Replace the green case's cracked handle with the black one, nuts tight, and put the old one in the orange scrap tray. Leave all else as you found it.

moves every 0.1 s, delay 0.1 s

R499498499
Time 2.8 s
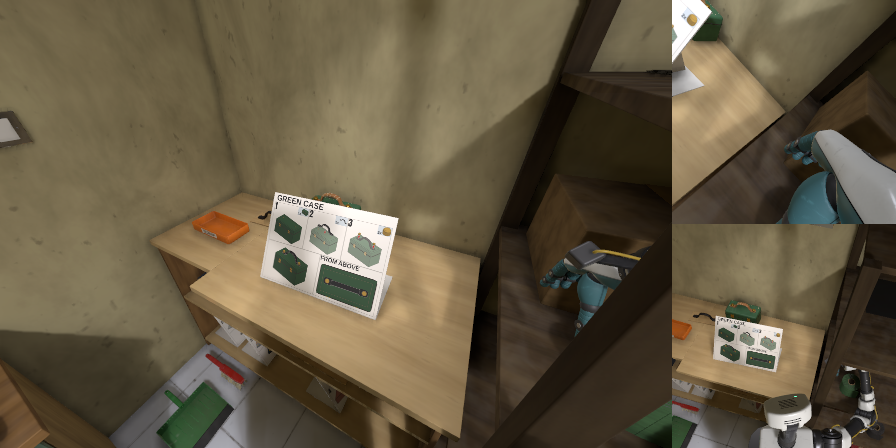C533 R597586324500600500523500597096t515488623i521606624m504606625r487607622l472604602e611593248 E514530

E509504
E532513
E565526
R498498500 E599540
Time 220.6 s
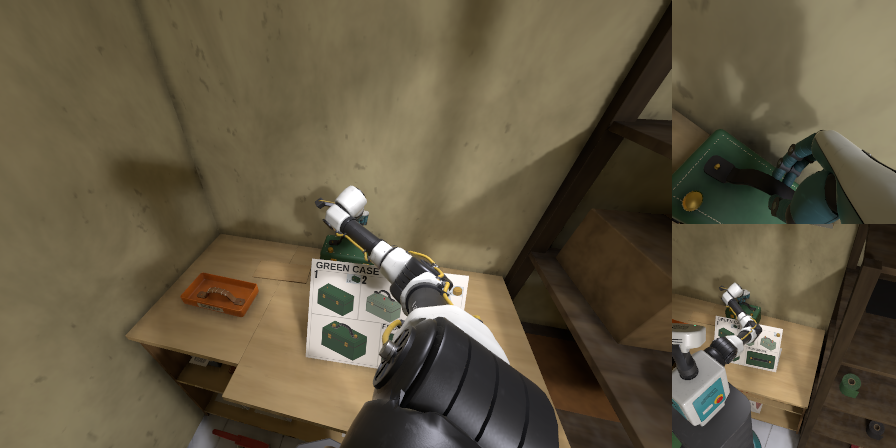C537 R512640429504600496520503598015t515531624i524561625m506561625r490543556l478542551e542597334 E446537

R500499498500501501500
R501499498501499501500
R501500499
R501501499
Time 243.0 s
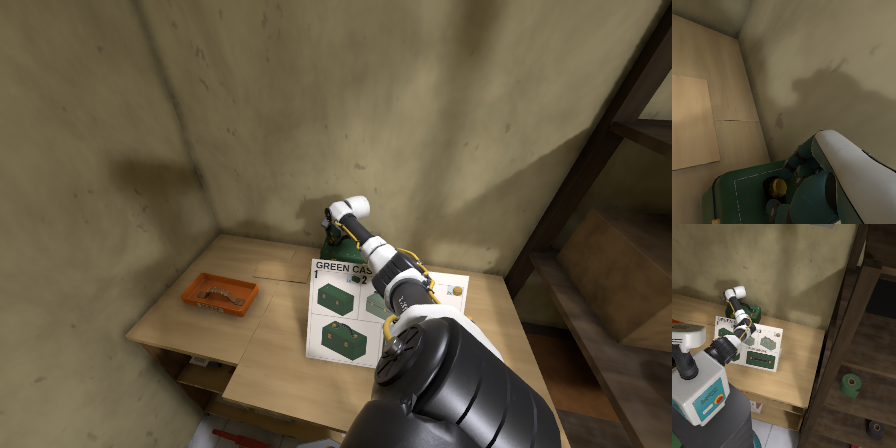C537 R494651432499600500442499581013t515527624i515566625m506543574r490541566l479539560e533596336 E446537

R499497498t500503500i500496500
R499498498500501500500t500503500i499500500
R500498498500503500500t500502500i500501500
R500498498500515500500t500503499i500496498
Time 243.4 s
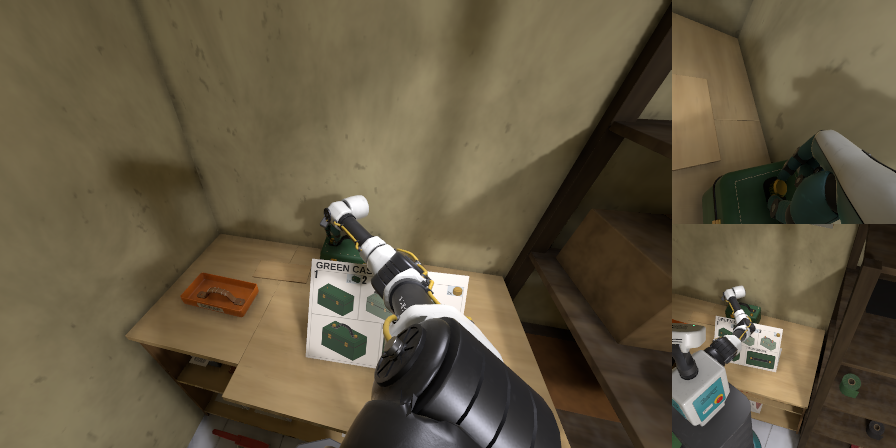C537 R494650432500600500442500582008t515531624i515564626m506543574r490541566l478539559e532596336 E446537

R500498498500528500500t501508497i502490497m500500497r500500497l501501498
R499498498500538500500t501511496i502487496
R499498498500544500500t502512496i502487496r500500497l501501497
R499498498500549500500m500500497r500500497
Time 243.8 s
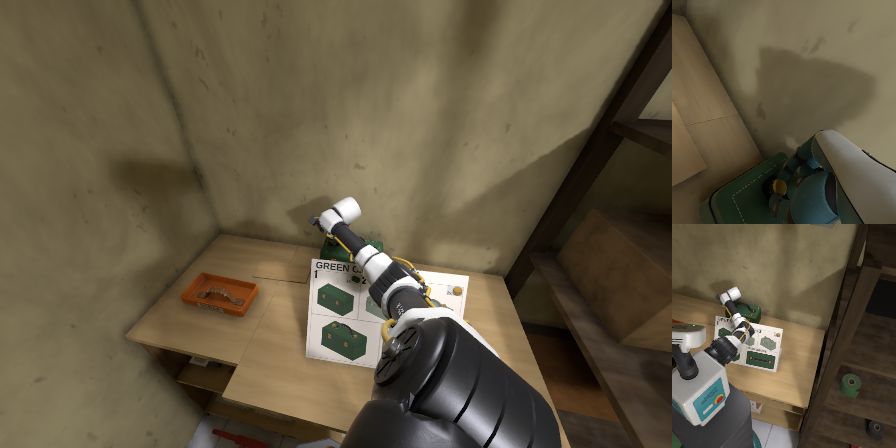C537 R494651432500600500476500597006t514532623i516561625m506543572r490541563l479540557e531600333 E446537

R499498498500551500500m500500497l500500498
R500497499500548499500r500500497l500500498
R500497499500540499500t504512497m500500497r500500497l500500498
R500497499500533499500
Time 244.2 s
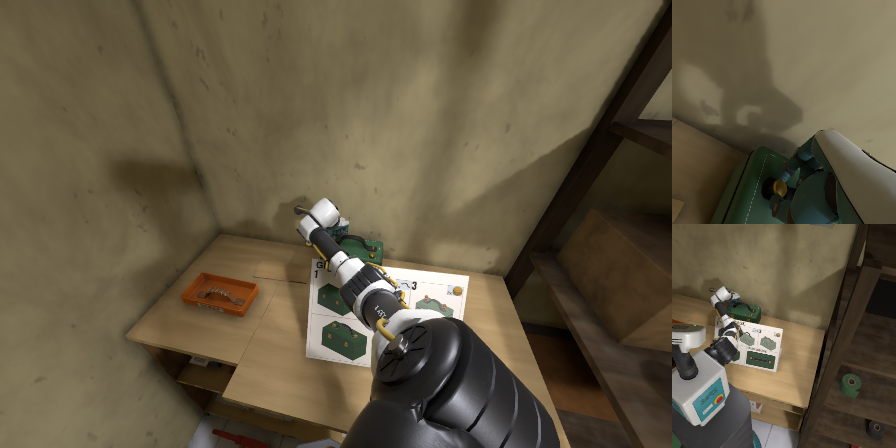C537 R494651432499600500539501592006t513532623i516560624m506544569r490540560l479540555e516602333 E446537

R500498498500529499500i501490497m500500497r500501497l500501498
R500497498500521499500
Rt505514496i501491497m500500497l500501498
hold
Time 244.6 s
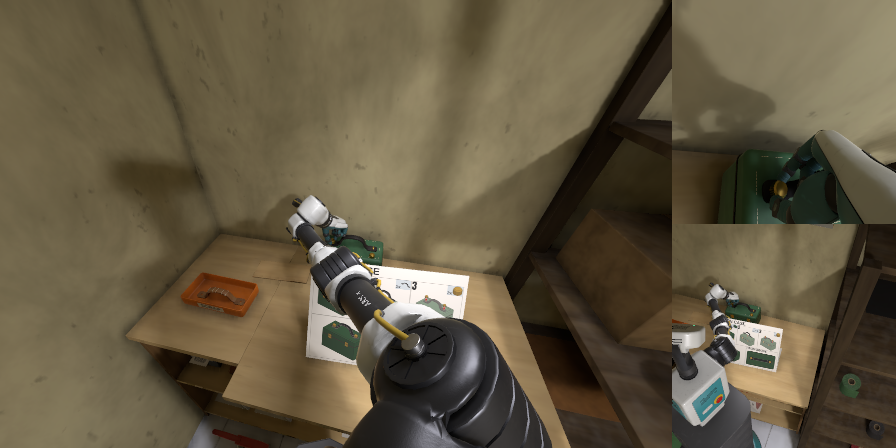C537 R494651433500600500568500573006t513531624i516560624m506544566r490541557l478541552e501593336 E446537

Rm500501498r500501499l500501499
hold
Rt503509498i501494498
Rt500502500i500499500m500499500r500499500
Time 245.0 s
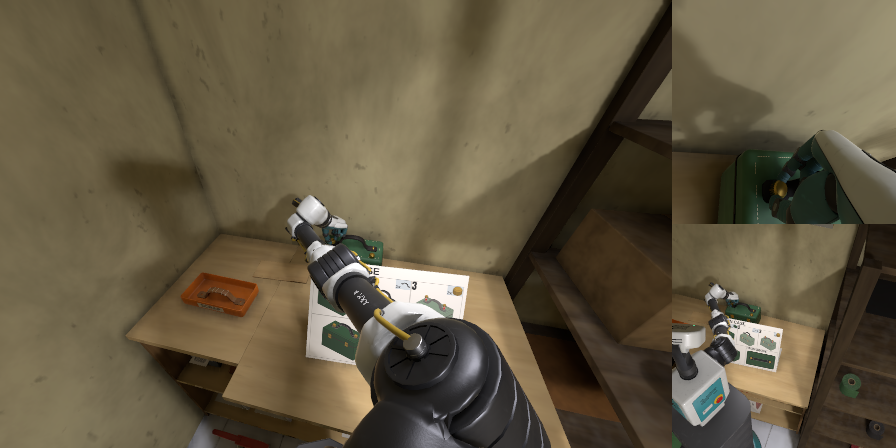C537 R494651433500600500568500573006t514531624i516560624m506545563r490542556l478542551e499591336 E446537

R500497498500496500500t500498500i500502500m500499501l500499500
R501498498500487500500t500497500i500503500
R501498497500477501500
R501498497500472501500
R501497497500465500500t500499500i499501500m500500502r500500502l501500501
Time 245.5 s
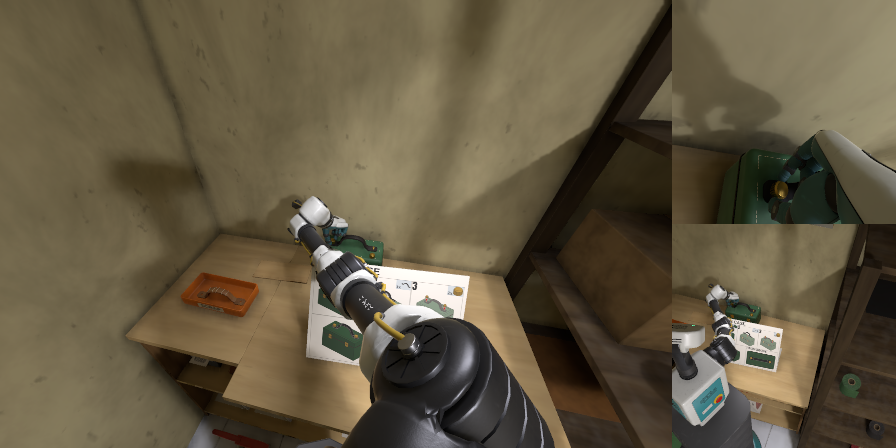C537 R494651433500600500557500582010t514528624i516563625m506544564r490541557l478541551e506597334 E446537

R500497498500457500500t501499500i500502500r500499504
R500498498500451500500t501498500i500503500m500500507l501499505
R500497498500448501500i500502501r500500506l500499504
R500497498500451501500i500502501m500500504r500500505
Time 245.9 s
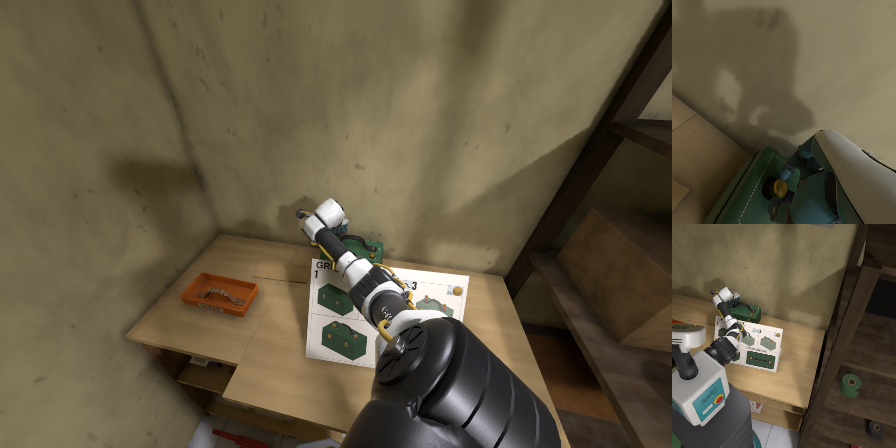C537 R494651432501600500507500600012t514527624i515565625m506543567r490540560l479541553e523603332 E446537

R501497498501456501500m500500502l500500502
R500497498501462501500m500500502r500500502
R500497499501477501500r500500502l500500502
R500496499500490501500m500500502
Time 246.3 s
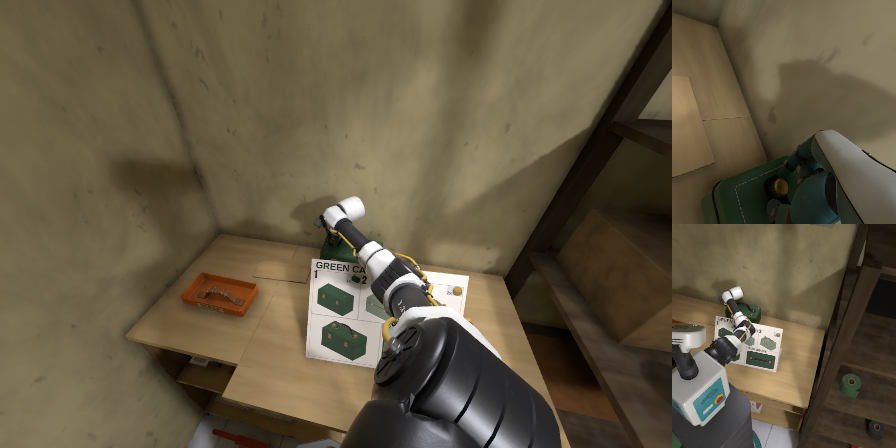C537 R494651432501600500449500586014t515526624i516568626m506543571r491540565l478540557e532598335 E446537

Rm500500502l500500502
Rl501499502
R500498498i499498500
Rt501510501i500494500
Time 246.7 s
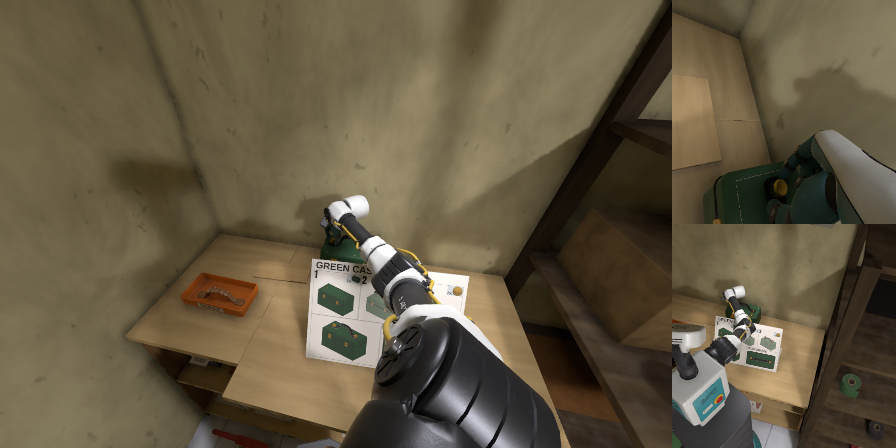C537 R494650432500600500441500581014t515526624i516568626m506543574r491540566l479539559e532596336 E446537

R500499498500501500500
Rt500504500i500494500
R500499498500501500500t500502499i500497499
Rt500507498i501492498m500501499r500500499l500500499
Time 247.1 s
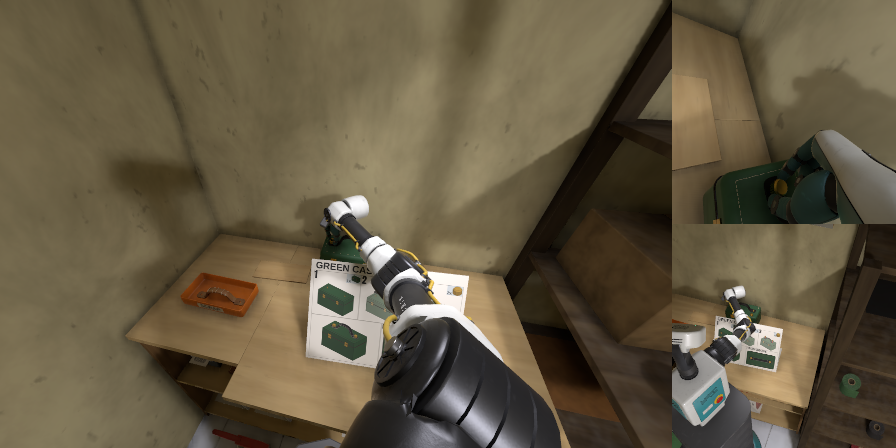C537 R494650432500600500442500581007t515532625i515563626m506543574r491540566l479539560e532596336 E446537

R500498498500501500500t501513496i502488496m500500497r500500497l500500497
R500498498500509500500t502516495i503485495l501500497
R500498498500523500500i502486495m500500497r500500497
R500498498500534500500i502485495m500500497r500500497l501501497
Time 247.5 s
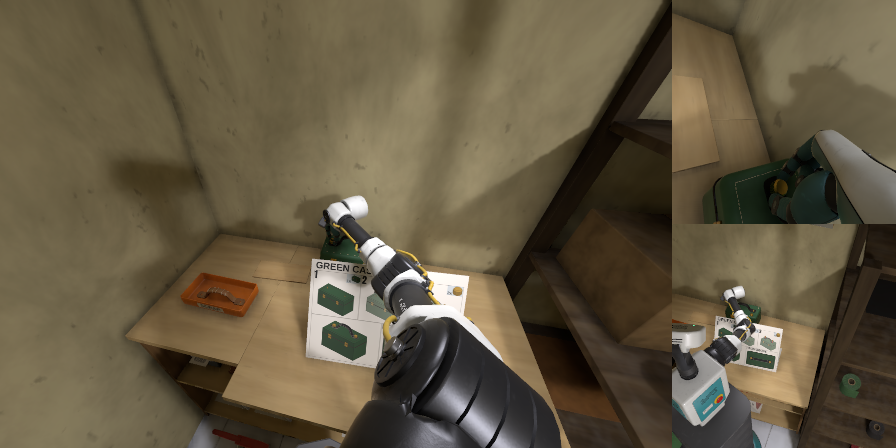C537 R494651432500600500448500586005t515533624i516561625m506543571r491540564l479539557e532597336 E446537

R500498498500542500500t502515495m500500497
R500498499500548500500m500500497r499500497
R500498499500551500500m500500497r499500497l500500498
R500498499500550499500
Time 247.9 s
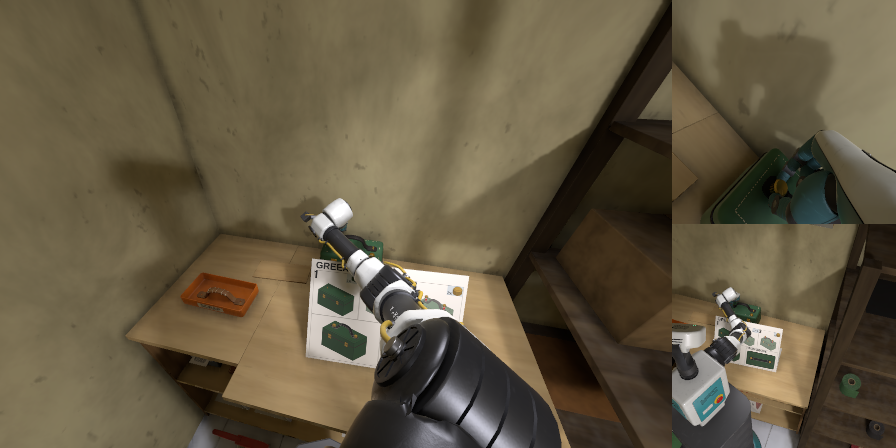C537 R494651432499600500503500600005t515533624i515561625m507544568r490540561l479540554e526602332 E446537

R500498499500544499500i502486495m500500497r500501497l500500498
R500498499500536499500
R501498499500529499500
R501497499500525499500i502487496m500501498r500501499l500501499
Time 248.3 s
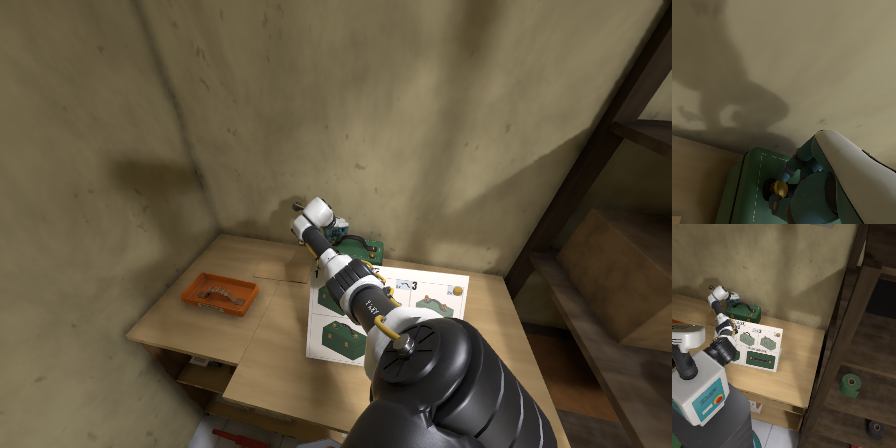C537 R494651433499600500555500584005t514532624i516560625m507544565r490541558l479540552e509599334 E446537

R501497498500515500500
R500497498500506500500
Rt504516495r499501499l500501499
hold
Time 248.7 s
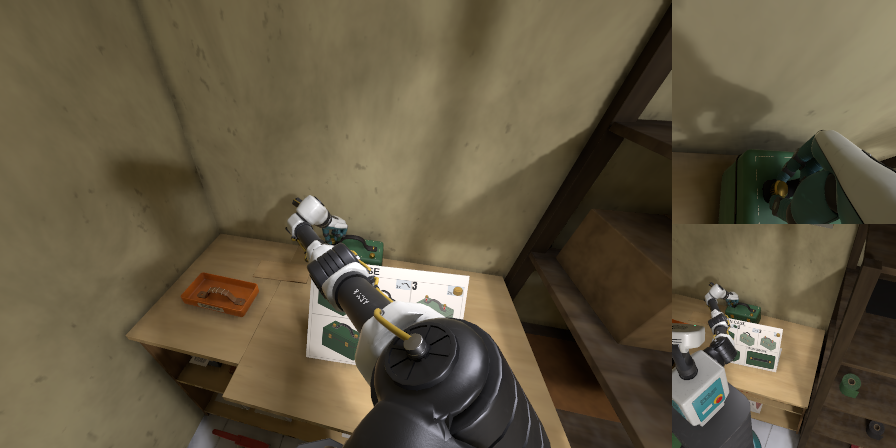C537 R494651433500600500569500572006t513532624i516560625m507545563r490541557l478541551e499591336 E446537

Ri502488496
Rt502507498i501494498
Rt499500500i500501500r501500501l500499501
R501498498500493500500t500498500i500502500
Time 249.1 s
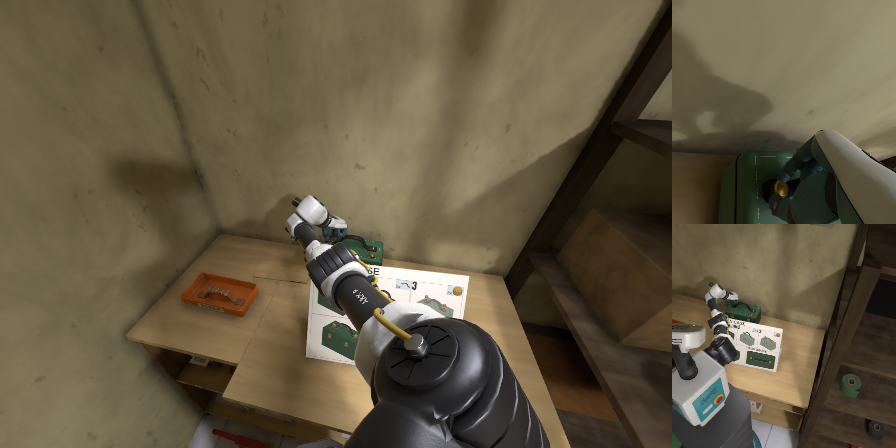C537 R494651433500600500569500572006t514532624i516561625m507545563r490542556l478542551e499591337 E446537

R501498498500484500500t500496500i500504500
R502498497500476500500t501495500i500506500m500500502r500499502l501500501
R501497497500473501500t501495500i499505500m500497504r500499504l500500503
R501497497500465501500t501498500m500499507l500499503
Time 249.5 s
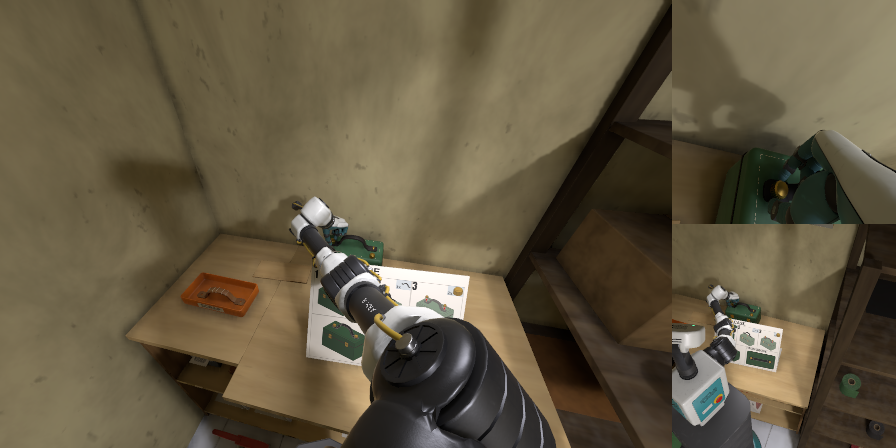C537 R495651433500600500552500586013t514527625i516566625m507545564r491541558l478541552e506597334 E446537

R500498498500456501500m500500504l501497504
R500498498500450500500m500500503r499501504l501498503
R500497498500449501500m500500502l501499503
R500497498501452501500
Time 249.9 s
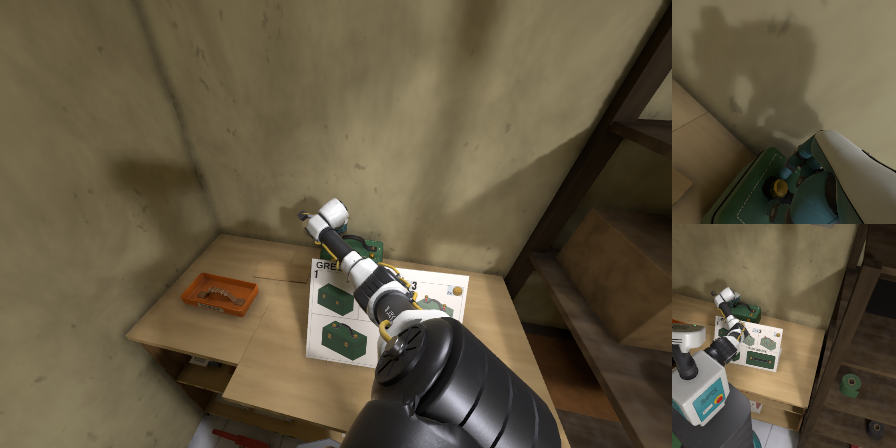C537 R494651432501600499496501600015t514526624i515568625m507543569r490541563l479538557e523603332 E446537

R500497498501457501500m500500502r500500502l500500502
R500497498501464501500m499500502
R500497499500478501500m499500502r500499501
Rm500500502r500499501l500501501
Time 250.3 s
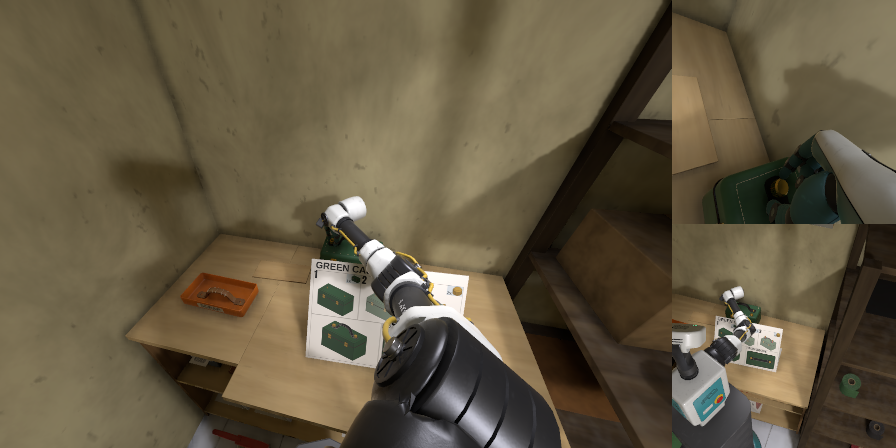C537 R494651432500600501445500583015t514526624i515568625m506543572r490541565l479538559e532598335 E446537

hold
R500498498500500500500i500499500m500501502
hold
Rt500502500i500498500
Rt500506500i500495500
Ri500494500
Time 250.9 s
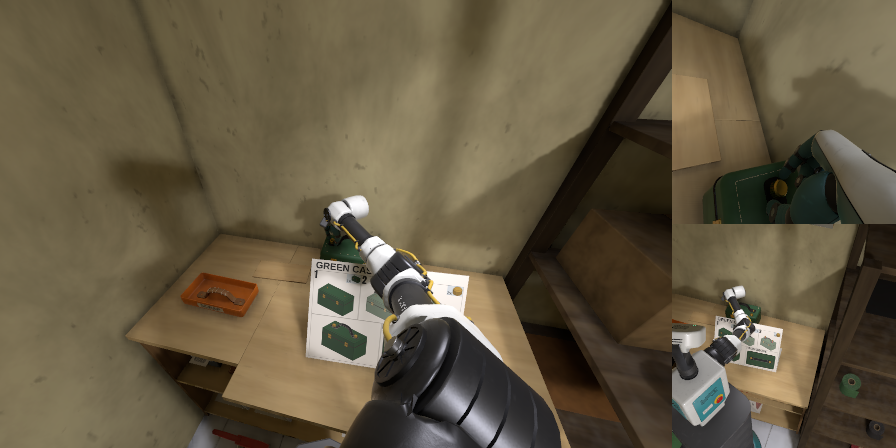C537 R494651432500600500442500581015t515526624i515567625m506543574r490540566l478539560e532596336 E446537

Rt501505500i501494500
Ri501494500
R500498498500501500500t501504499i501496499
Rt501509497i501491497m500500498r500500498l501500498
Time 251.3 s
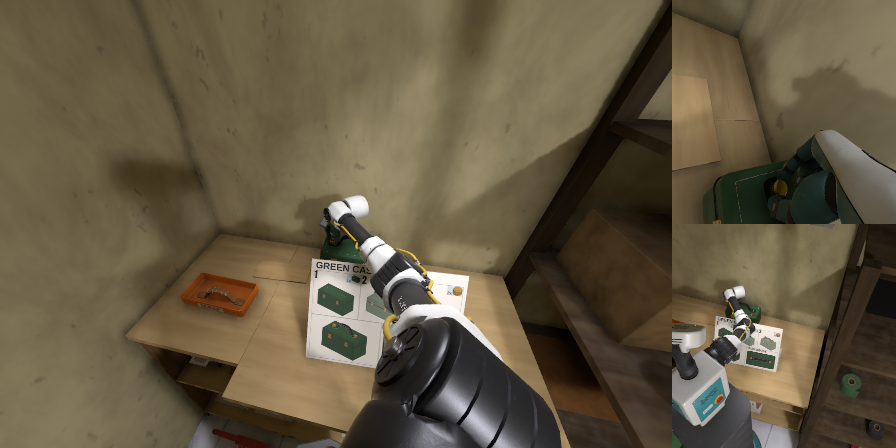C537 R494651432500600500442500581008t515530625i515563626m506544574r490540566l478539560e532596336 E446537

R500498498500510500500t501514495i502487495m500500497r500500497
R500498498500523500500t501515495i502486495l501500497
R500498498500535500500i502486495m500500497r500500497
R500497498500543500500t502515496m500500497r500500497l501500497
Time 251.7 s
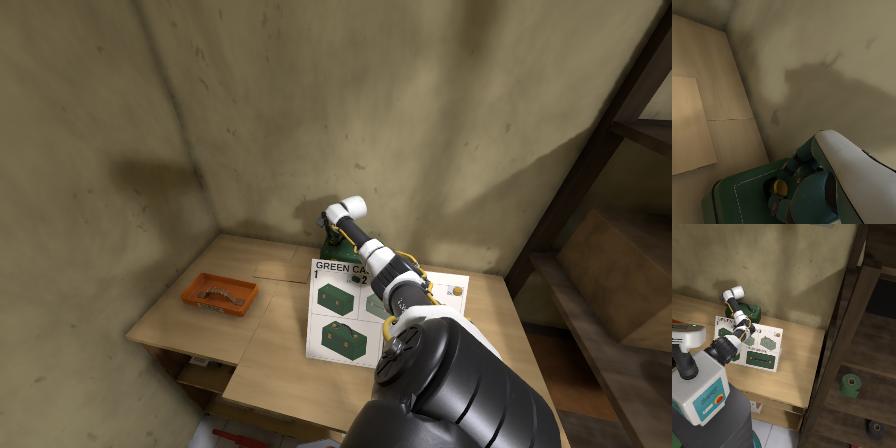C537 R494651432500600500453500589006t514531624i516561625m506544572r490540563l479539558e532598335 E446537

R500498498500548500500t503515496m500500497
R500497498500551500500t504514496m500500497r500500497l500500498
R500497498500550499500m500500497l500500498
R500497498500543499500
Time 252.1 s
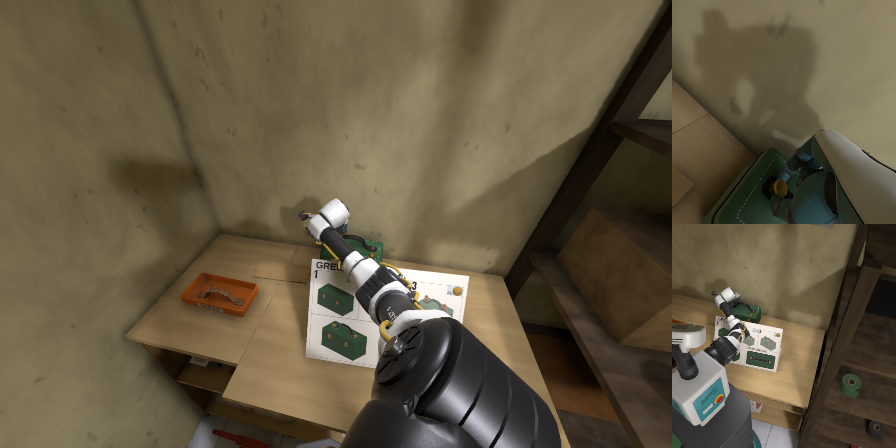C537 R494651432499600500513501599005t513532624i516561625m506544569r490540560l479539555e522603332 E446537

R500497499500535499500t505515496i502487496m500500497r500501497l500501498
R501497499500529499500
R500497498500523499500
R500497498500513499500i502489496m500501498r500501499l500501499
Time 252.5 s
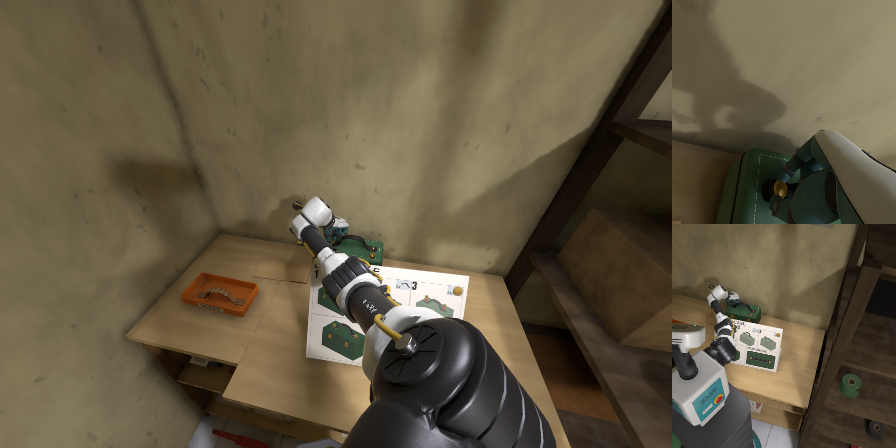C537 R494651433499600500559500580006t513531624i516560625m506544565r490541557l478540552e505596335 E446537

R500497498500505500500
hold
Rm500500499r499501499l500501499
Rt504512496i501490497
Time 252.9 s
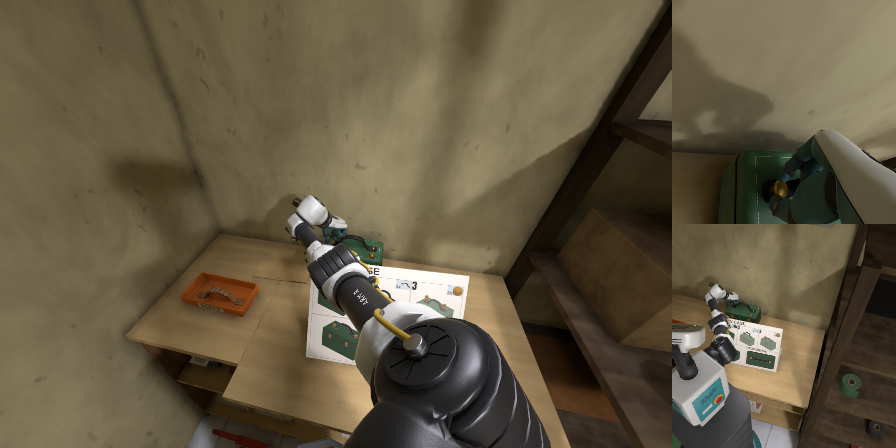C537 R494651433500600500569500573006t513532624i516560625m506545563r490542557l478541552e499591336 E446537

Rt501505499i500496499r500501500
R500497498500498500500t500499500i500501500m500500501r501499501l500499501
R501498498500489500500t500497500i500503500
R501498497500479500500t500495500i500505500
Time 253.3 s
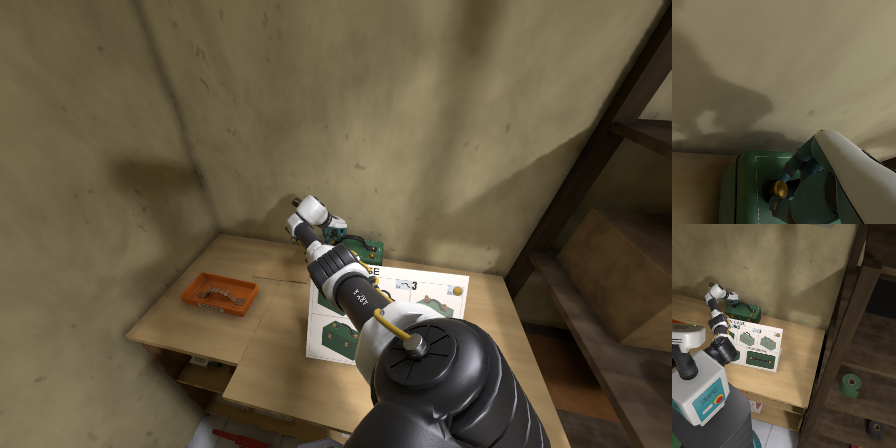C537 R494651433500600500568500573008t513531624i515561625m507545563r490542556l478542551e499591336 E446537

R501498497500473500500t501495500i500505500m500499504r500499504l501499503
R501497497500467500500t501497500m500500504
R500497498500459501500m500500505
R501498498500453501500t501501500m500501504r499500505l501498503
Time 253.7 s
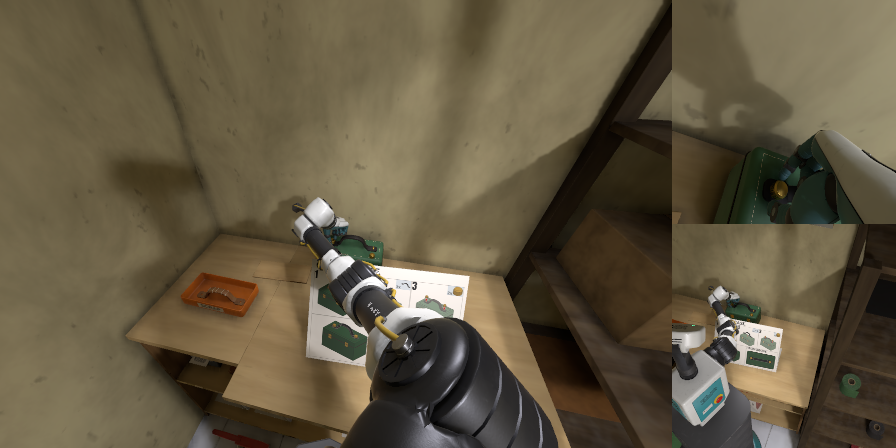C537 R494651432500600500541500591015t514526625i516567625m507544567r491540560l478540554e512601333 E446537

R500498498500450501500i499500500m500501504l501498503
R500497498500451500500m500500502r500500504
R500497498501455501500m500500502r500500502l500500502
R500497498501459501500
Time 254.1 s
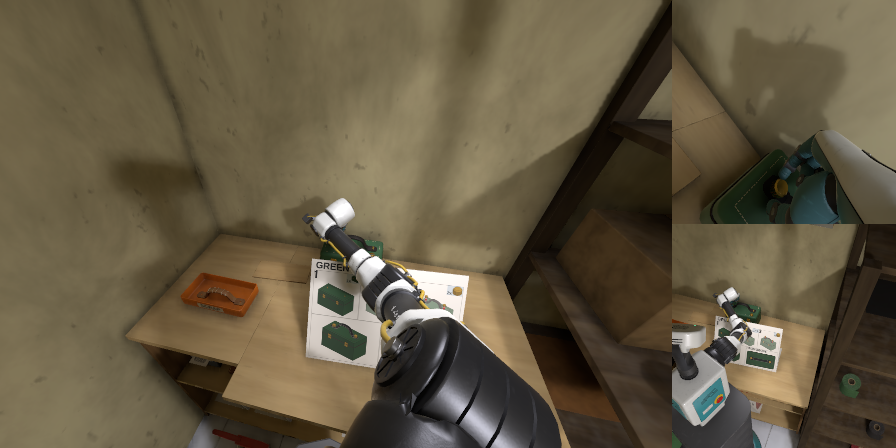C537 R494651432501600500478501598015t515526624i515567625m507545571r490540564l479538557e529601333 E446537

R500497498500472501500m500500502r500500501
R500496499500487501500l500501501
R500498498500497501500m499499501
Rm499499501
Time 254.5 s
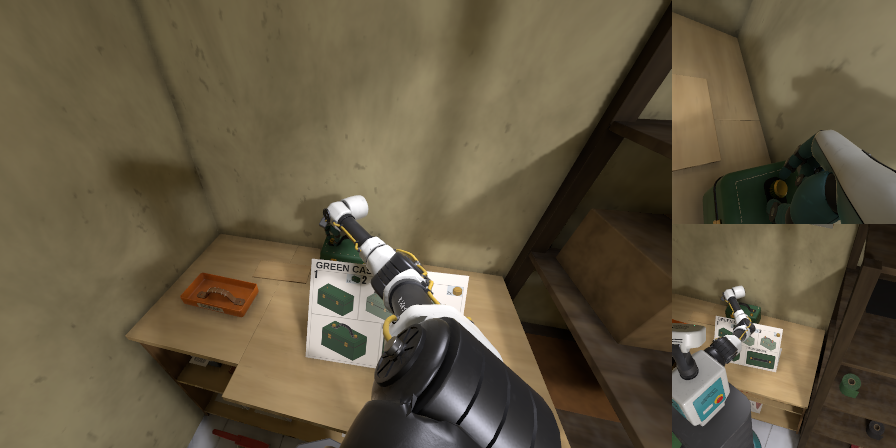C537 R494650432500600500442500581015t515526624i515567625m507545573r490540566l479539559e532597336 E446537

Rl500500501
Rt500506500i500495500
R501498499m500500501
Ri500495500
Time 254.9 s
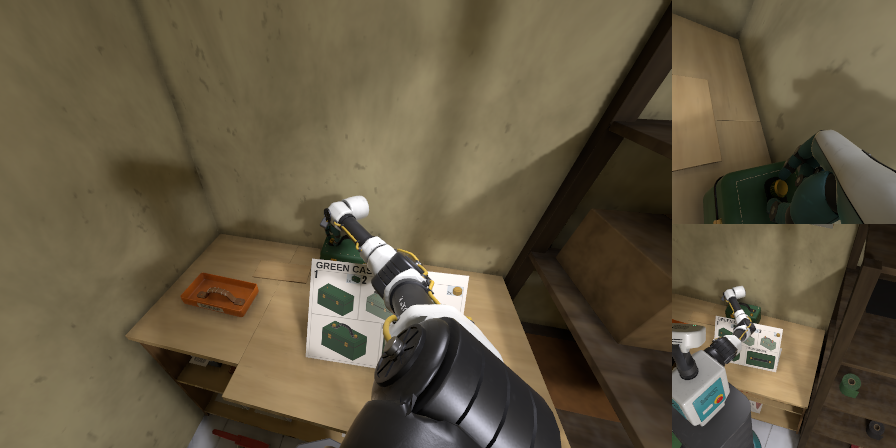C537 R494651432499600500442499581011t515529625i515565626m506544574r490540566l479539560e532597336 E446537

R500498498500501500500t501505500i501494500
R500498498t500500499i501494500
Rt501505498i501495498m500500499l500500499
R500498498500506500500t501510497i501491497m500500497r500500497l501500498
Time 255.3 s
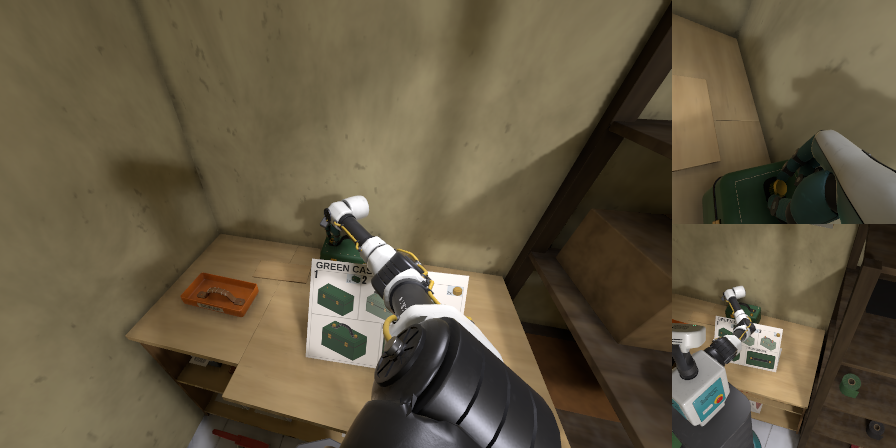C537 R494651432499600500442499582007t515531625i516562626m506544574r490540566l478539560e532597336 E446537

R500498498500519500500t501514496i502488495l501500497
R500498498500531500500t501514496m500500497r500500497
R500498498500539500500t502514496i502488496m500500497r500500497l501500497
R500498498500546499500t502515496i502487496m500500497r500500497
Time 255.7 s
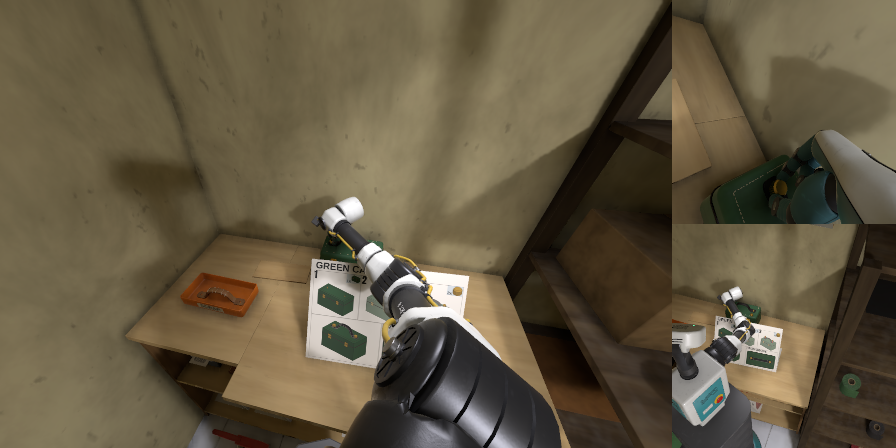C537 R494651432499600500467500594005t514532624i516561625m506544571r490540563l479539557e532599334 E446537

R500498499500550499500m500500497r500500497l500500498
R500498499500552500500m500500497r500500497l500500498
R500498499500546500500m500500497l500500498
R500498499500538499500m500500497r500501497l500501498
